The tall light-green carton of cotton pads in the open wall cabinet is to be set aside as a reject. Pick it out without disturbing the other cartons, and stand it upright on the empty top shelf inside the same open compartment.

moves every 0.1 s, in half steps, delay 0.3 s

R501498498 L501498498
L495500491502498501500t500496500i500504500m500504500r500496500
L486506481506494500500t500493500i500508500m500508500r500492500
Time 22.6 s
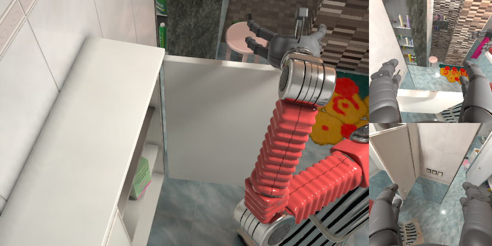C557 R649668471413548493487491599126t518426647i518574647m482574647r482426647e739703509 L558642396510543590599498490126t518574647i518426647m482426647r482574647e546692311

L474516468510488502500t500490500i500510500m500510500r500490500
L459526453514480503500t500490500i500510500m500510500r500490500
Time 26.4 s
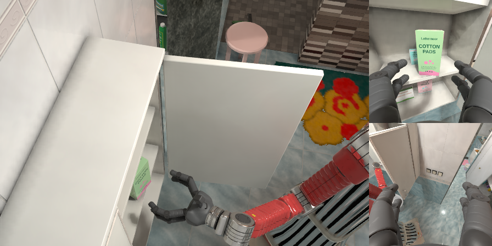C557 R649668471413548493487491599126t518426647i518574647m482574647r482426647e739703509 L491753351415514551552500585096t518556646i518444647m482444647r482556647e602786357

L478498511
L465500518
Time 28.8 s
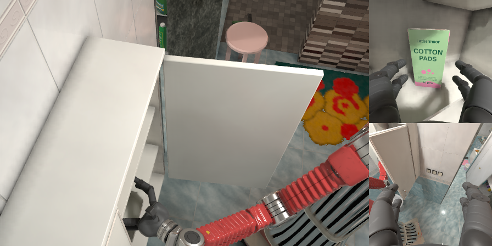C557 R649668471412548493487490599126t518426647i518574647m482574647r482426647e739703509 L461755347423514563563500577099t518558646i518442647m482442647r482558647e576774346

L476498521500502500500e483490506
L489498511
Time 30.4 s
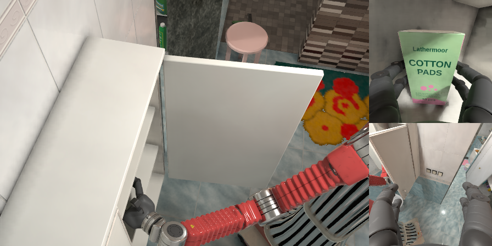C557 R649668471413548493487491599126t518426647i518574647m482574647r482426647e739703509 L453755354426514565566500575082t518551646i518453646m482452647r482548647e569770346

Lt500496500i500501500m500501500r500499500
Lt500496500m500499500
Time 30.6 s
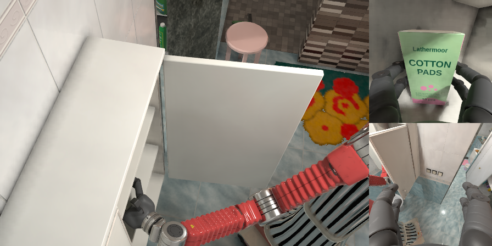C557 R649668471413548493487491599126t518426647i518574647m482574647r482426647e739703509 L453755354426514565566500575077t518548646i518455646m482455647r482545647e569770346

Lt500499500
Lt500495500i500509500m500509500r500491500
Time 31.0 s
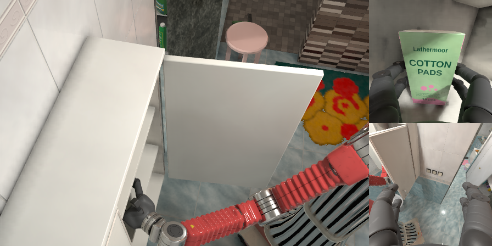C557 R649668471413548493487491599126t518426647i518574647m482574647r482426647e739703509 L453755354426514565566500575073t518545646i518456646m482455647r482545647e569770346

L507486499
L517476496i500521497
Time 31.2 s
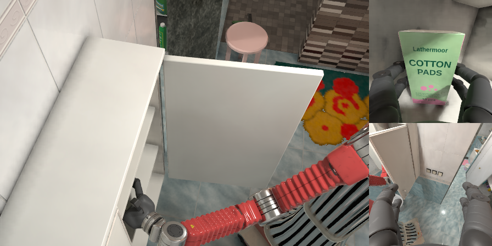C557 R649668471413548493487491599126t518426647i518574647m482574647r482426647e739703509 L453755354426514565566500575071t518544646i518457647m482456647r482544647e569770346

L538478492
L561484488
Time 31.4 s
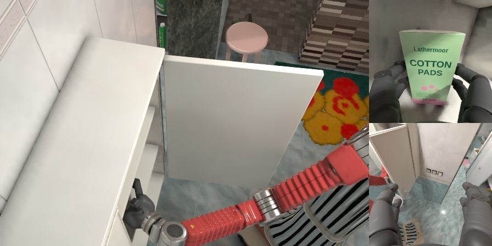C557 R649668471413548493487491599126t518426647i518574647m482574647r482426647e739703509 L453754354426514565566500575069t518543646i518459647m482458646r482543647e569770346

L582490484e552534504
L598492482e562536506
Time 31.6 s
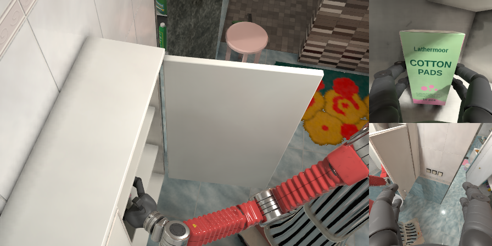C557 R649668471413548493487491599126t518426647i518574647m482574647r482426647e739703509 L457751353426514565566500575068t518543647i518459647m482458646r482543647e571771345

L602490483e566534503
L600482483e561530499
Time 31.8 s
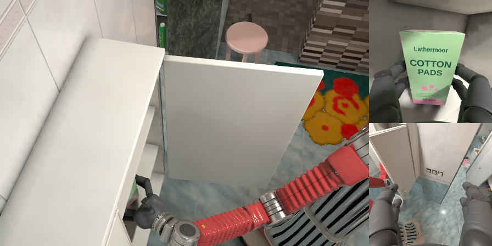C557 R649668471413548493487491599126t518426647i518574647m482574647r482426647e739703509 L463751352425514565566500575068t518543647i518459647m482458646r482543647e574773345

L581456488e537516494
L563426493500500500500e512502487
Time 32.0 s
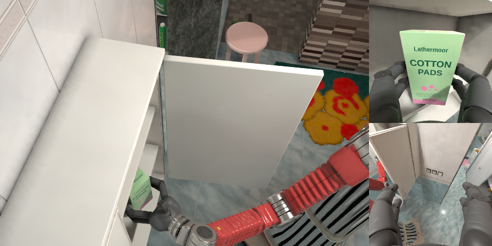C557 R649668471413548493487491599126t518426647i518574647m482574647r482426647e739703509 L474750350425514565566500575068t518543647i518459647m482458646r482543647e580777346

L535402499500498500500e480488481
L513392505e455476477
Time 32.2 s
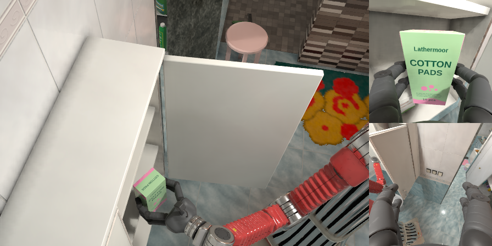C557 R649668471413548493487491599126t518426647i518574647m482574647r482426647e739703509 L484748348425514565566500576068t518543647i518459647m482458646r482543647e587780346

L503388510500498500500e442468474
L501388509e438462472
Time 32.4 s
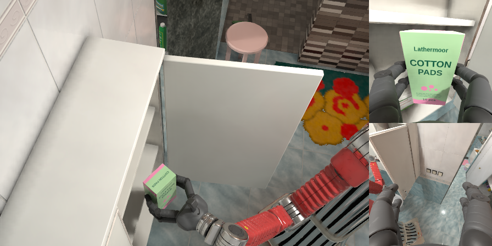C557 R649668471413548493487491599126t518426647i518574647m482574647r482426647e739703509 L490736348424514564565500576068t518543647i518459647m482458646r482543647e587780344

L501386507502498501500e435456469
L502386505501496503500e435448469
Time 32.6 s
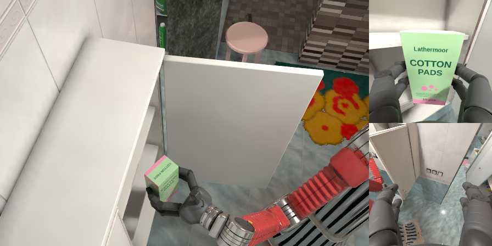C557 R649668471413548493487491599126t518426647i518574647m482574647r482426647e739703509 L490725349424515563564500577068t518543647i518459647m482458646r482543647e581776341

L502396505e440448471
L501412507500498500500e450448475
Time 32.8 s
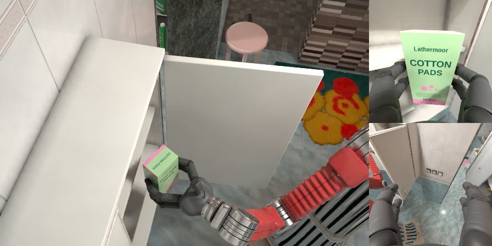C557 R649668471413548493487491599126t518426647i518574647m482574647r482426647e739703509 L490716350424515563564500577068t518543647i518459647m482458646r482543647e578774340

L491438507e464460483
L483466506e477476493
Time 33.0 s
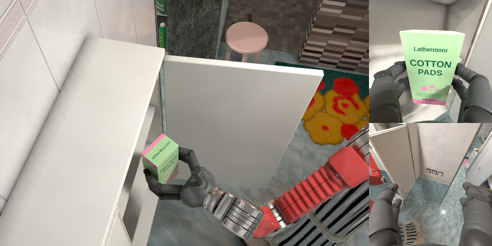C557 R649668471413548493487491599126t518426647i518574647m482574647r482426647e739703509 L490704350423514562562500578068t518543647i518459647m482458646r482543647e571769336

L487486505
hold
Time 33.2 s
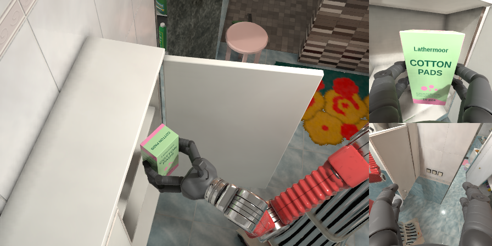C557 R649668471413548493487491599126t518426647i518574647m482574647r482426647e739703509 L490695351422514561562500579068t518543647i518459647m482458646r482543647e565763333

L501498498
hold
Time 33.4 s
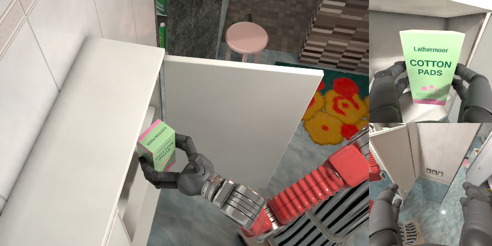C557 R649668471412548493487490599126t518426647i518574647m482574647r482426647e739703509 L488693352422514561562500578068t518543647i518459647m482458646r482543647e562760332

hold
hold
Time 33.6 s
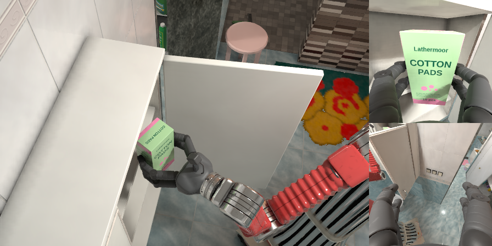C557 R649668471413548493487491599126t518426647i518574647m482574647r482426647e739703509 L488693352422514561562500578068t518543647i518459647m482458646r482543647e562759332

L486498503
L469498507500498500500
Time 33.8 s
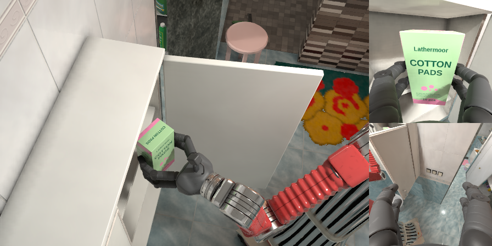C557 R649668471413548493487491599126t518426647i518574647m482574647r482426647e739703509 L488693352422514561562500578068t518543647i518459647m482458646r482543647e562759332

L448498511
L431500515
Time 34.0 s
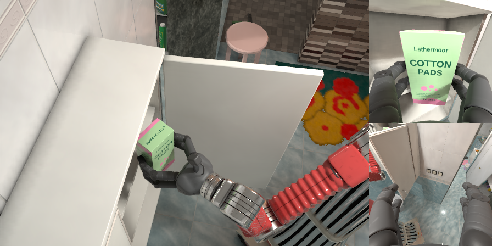C557 R649668471413548493487491599126t518426647i518574647m482574647r482426647e739703509 L487693352422514561562500578068t518543647i518459647m482458646r482543647e562759332

L419500519
L414502521
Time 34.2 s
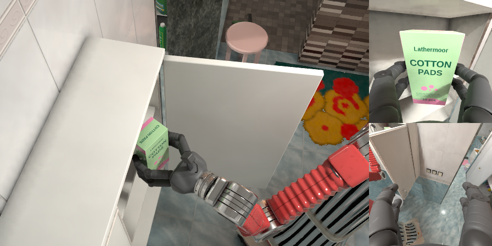C557 R649668471412548493487491599126t518426647i518574647m482574647r482426647e739703509 L483693353422514561561500579068t518543647i518459647m482458646r482543647e561759332

L424500517502498501500e477476510
L441502513e480482511
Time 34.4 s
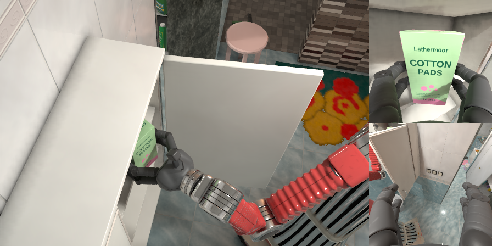C557 R649668471412548493487490599126t518426647i518574647m482574647r482426647e739703509 L475693355422514561562500579068t518543647i518459647m482458646r482543647e559757332

L460508508e490492509
L477514504
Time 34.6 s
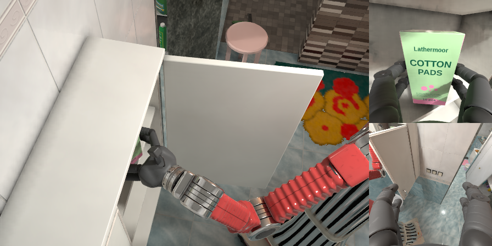C557 R649668471413548493487491599126t518426647i518574647m482574647r482426647e739703509 L463694358422514561561499579068t518543647i518459647m482458646r482543647e555752332

L491512501
L498510499
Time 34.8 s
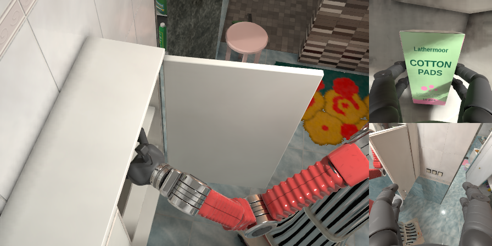C557 R649668471413548493487491599126t518426647i518574647m482574647r482426647e739703509 L458695359422514561561499579068t518543647i518459647m482458646r482543647e554751333

hold
hold
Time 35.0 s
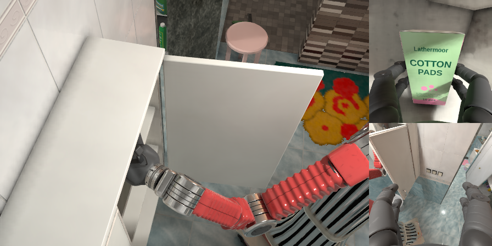C557 R649668471413548493487491599126t518426647i518574647m482574647r482426647e739703509 L457697359422514561561499579068t518543647i518459647m482458646r482543647e554751333

hold
L501498498t500493499i500511499m500510499r500489499
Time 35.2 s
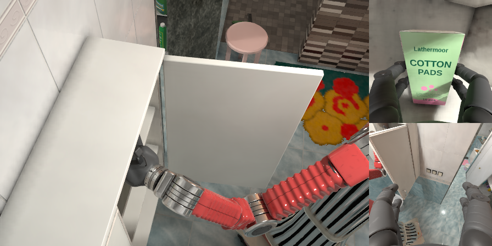C557 R649668471413548493487491599126t518426647i518574647m482574647r482426647e739703509 L457698359422514560561499579068t518543647i518459647m482458646r482543647e555752334

Lt500499500i500500501m500500501r500499500
Lt500501500i500499500m500499500r500501500
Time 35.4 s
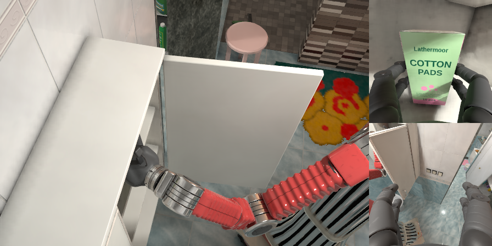C557 R649668471413548493487491599126t518426647i518574647m482574647r482426647e739703509 L457698359421514560561499579068t518543647i518459647m482458646r482543647e555752334

hold
Lt500501500i500500499m500500499r500501500
hold
Lt500504500i500496500m500496500r500504500
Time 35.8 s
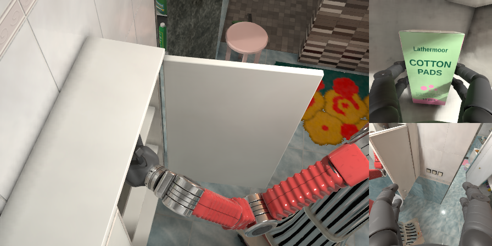C557 R649668471413548493487491599126t518426647i518574647m482574647r482426647e739703509 L457698359421514560561499579073t518545647i518456647m482456647r482544647e555752334

Lt500509500i500490500m500491500r500509500
Lt500511500i500488500m500488500r500510500
Lt500506500i500492500m500492500
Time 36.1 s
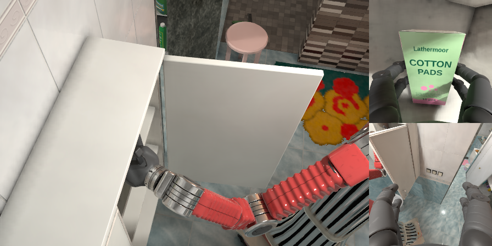C557 R649668471413548493487491599126t518426647i518574647m482574647r482426647e739703509 L457698359422514560561499579075t518546647i518455646m482455646r482546647e555752334

hold
hold
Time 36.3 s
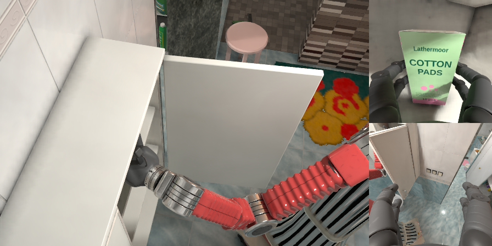C557 R649668471413548493487491599126t518426647i518574647m482574647r482426647e739703509 L457698359421514560561499579090t518554647i518448647m482448646r482553647e555752334

hold
hold
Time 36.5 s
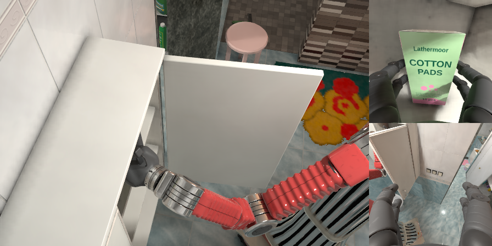C557 R649668471413548493487491599126t518426647i518574647m482574647r482426647e739703509 L457698359421514560561499579095t518555647i518444647m482444647r482556647e555752334

L507498494
L518498488
L534498475
L548498461
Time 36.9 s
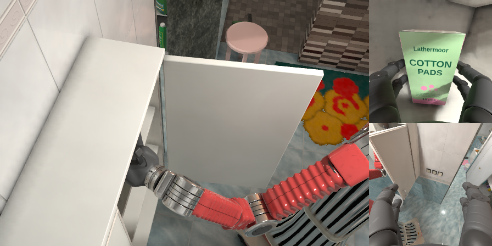C557 R649668471413548493487491599126t518426647i518574647m482574647r482426647e739703509 L457698359421514560561499579095t518555647i518444647m482444647r482556647e555753334

L563498452e521520491
L577498449e525522493
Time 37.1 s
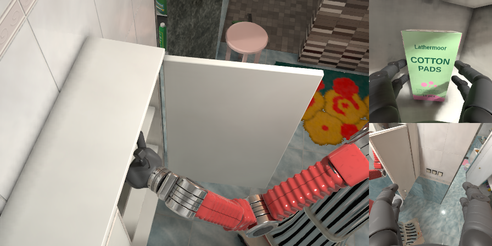C557 R649668471413548493487491599126t518426647i518574647m482574647r482426647e739703509 L460698358421514560561499579095t518555647i518444647m482444647r482556647e555753333

L582496453e525522493
L578498463e523518492
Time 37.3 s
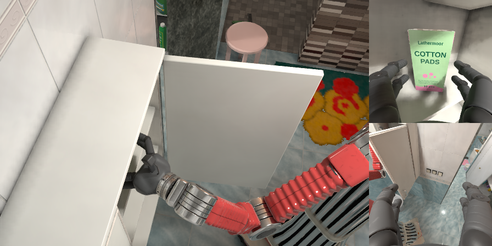C557 R649668471413548493487491599126t518426647i518574647m482574647r482426647e739703509 L465698353421514560561499579095t518555647i518444647m482444647r482556647e557755332

L564498470e518514492
L547498480e511510494
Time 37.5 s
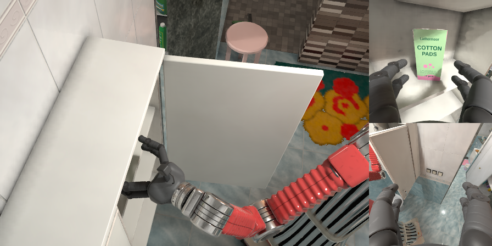C557 R649668471413548493487491599126t518426647i518574647m482574647r482426647e739703509 L474698348421513560561499580095t518556647i518444647m482444647r482556647e560758331

L526498489e505504498
L510498496
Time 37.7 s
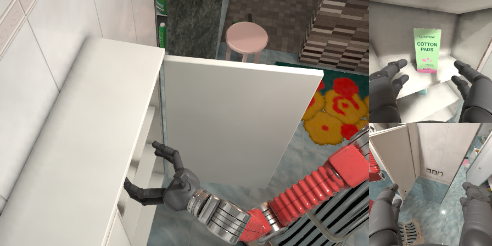C557 R649668471413548493487491599126t518426647i518574647m482574647r482426647e739703509 L484698343421513560561499580095t518556647i518444647m482444647r482556647e564761330

hold
hold
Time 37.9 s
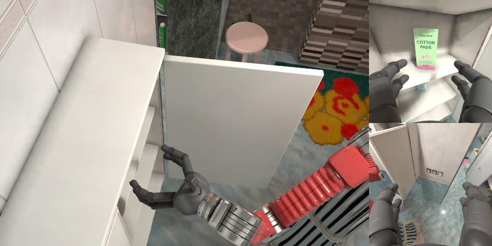C557 R649668471413548493487490599126t518426647i518574647m482574647r482426647e739703509 L486698342421514560561500580095t518556647i518444647m482444647r482556647e564761330

hold
L500512500t500494500i500503500m500504500r500497500
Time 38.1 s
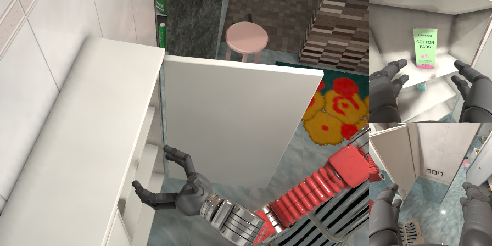C557 R649668471413548493487491599126t518426647i518574647m482574647r482426647e739703509 L487698342421514560561499579095t518556647i518444647m482444647r482556647e564761330

L500532500t500491500i500507500m500507500r500493500
L500558500500496500500t500489500i500510500m500510500r500490500
L500576500500494500500t500492500i500511500m500511500r500489500
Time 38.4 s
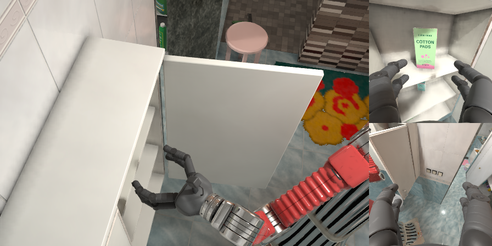C557 R649668471413548493487491599126t518426647i518574647m482574647r482426647e739703509 L487698342421514560561499579095t518556647i518444647m482444647r482556647e564761330

L500594500500494500500i500505500m500505500r500495500e557554541
L498604499498494499500t500497500i500505500m500505500r500495500e561552547
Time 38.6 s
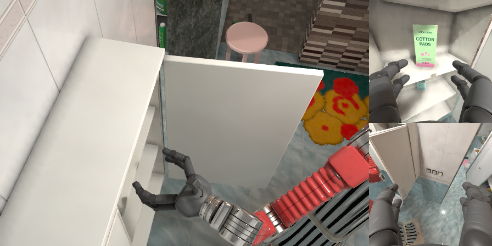C557 R649668471413548493487491599126t518426647i518574647m482574647r482426647e739703509 L487703342421514560561499580084t518549647i518449647m482449646r482551647e569766332

L497606501498494499500t500507500i500502500m500502500r500498500e564546544
L497606501500494500500t500499499i500511499m500512499r500489499e565540542
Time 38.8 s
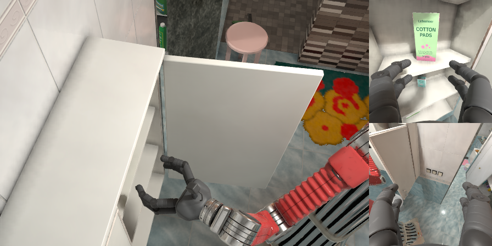C557 R649668471413548493487491599126t518426647i518574647m482574647r482426647e739703509 L487710342420514559559499581074t518544647i518454647m482454646r482546647e572769334

L493606501500496500500t500498500i500501500m500501500r500499500e557534541
L483600504500496500500i500501500m500501500r500499500e544524535
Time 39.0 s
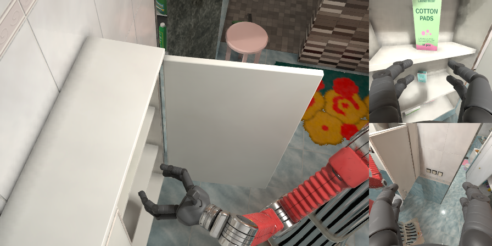C557 R649668471413548493487491599126t518426647i518574647m482574647r482426647e739703509 L486721342419514557557500582070t518542647i518456647m482456646r482544647e578774339

L464592509499498497500t500498500i500501500m500501500r500499500e520510525
L443578513499502497500t500498500i500499500m500499500r500501500e492498514
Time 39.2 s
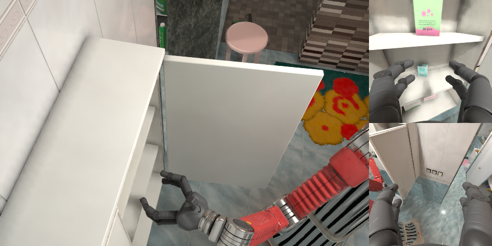C557 R649668471413548493487491599126t518426647i518574647m482574647r482426647e739703509 L486736342417514555555500583066t518544646i518462646m482462646r482538646e588780346

L426552517500508500500t500498500i500499500e463484500
L416534520500510500500i500499500r500501500e444474490
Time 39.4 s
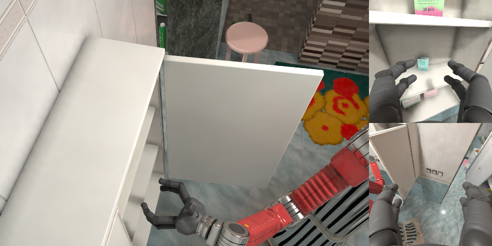C557 R649668471413548493487491599126t518426647i518574647m482574647r482426647e739703509 L484744343417514554554500584065t518542647i518461646m482461646r482539646e590782348

L414518521500510500500e434466486
L419510519500510500500e434464486
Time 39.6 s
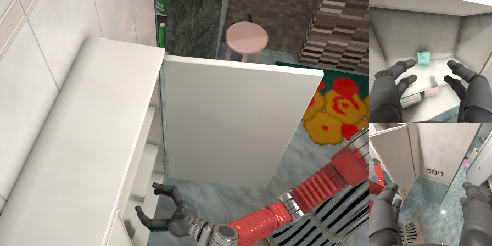C557 R649668471412548493487491599126t518426647i518574647m482574647r482426647e739703509 L476755345418515555556500583063t518541647i518461646m482462646r482539646e587780349

L436504513498508499500e446468489
L458500509498506499500
